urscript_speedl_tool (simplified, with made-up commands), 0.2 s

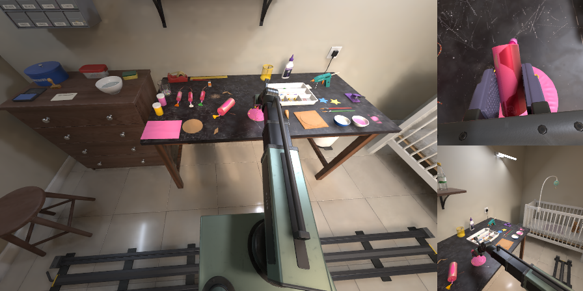R 243 538 758, -3 73 68, 100 0 4, 29. Base. Camera 607, 0 78 62, 100 0 0

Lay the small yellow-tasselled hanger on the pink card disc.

speedl(in_tool([-0.039, 0.000, 0.040, 0.00, 0.00, 0.00]), a=5)
rq_move(181)
set_base([0.000, 0.000, 0.00])
